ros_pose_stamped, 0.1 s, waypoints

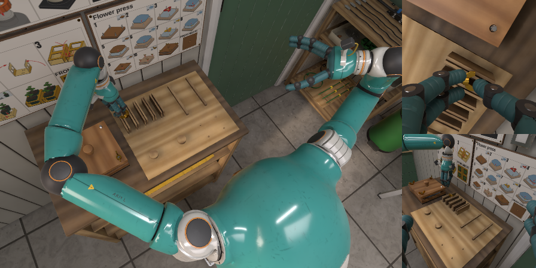R 317 -217 390, 66 67 -34, 74 -66 15, 126, tips 0 -75 146, 12 74 147, -12 74 147. L 585 236 125, -7 -6 -100, 90 43 -9, 8, tips 0 13 145, 12 -11 146, -12 -12 146. Base. Camera 83 292 892, 32 -31 -89, -54 -84 10
right_pose: {position: {x: 0.3168, y: -0.2174, z: 0.3905}, orientation: {x: -0.727, y: -0.376, z: -0.547, w: 0.177}}
right_gripper: {position: 0.1261}
right_thumb: {thumb_x: 0.0000, thumb_y: -0.0749, thumb_z: 0.1456}
right_index: {index_x: 0.0115, index_y: 0.0736, index_z: 0.1467}
right_middle: {middle_x: -0.0115, middle_y: 0.0736, middle_z: 0.1467}
left_pose: {position: {x: 0.5849, y: 0.2359, z: 0.1251}, orientation: {x: -0.533, y: -0.845, z: 0.043, w: 0.014}}
left_gripper: {position: 0.0078}
left_thumb: {thumb_x: 0.0000, thumb_y: 0.0132, thumb_z: 0.1452}
left_index: {index_x: 0.0115, index_y: -0.0112, index_z: 0.1462}
left_middle: {middle_x: -0.0115, middle_y: -0.0122, middle_z: 0.1464}
base: {forward: 0.0000, left: 0.0000, turn_left: 0.000}

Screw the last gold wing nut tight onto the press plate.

right_pose: {position: {x: 0.3178, y: -0.2171, z: 0.3901}, orientation: {x: -0.727, y: -0.376, z: -0.547, w: 0.177}}
left_pose: {position: {x: 0.5882, y: 0.2214, z: 0.1198}, orientation: {x: -0.553, y: -0.829, z: 0.069, w: 0.044}}
left_gripper: {position: 0.0147}
left_thumb: {thumb_x: 0.0000, thumb_y: 0.0163, thumb_z: 0.1456}
left_index: {index_x: 0.0115, index_y: -0.0149, index_z: 0.1463}
left_middle: {middle_x: -0.0115, middle_y: -0.0155, middle_z: 0.1469}
base: {forward: 0.0004, left: -0.0006, turn_left: 0.000}
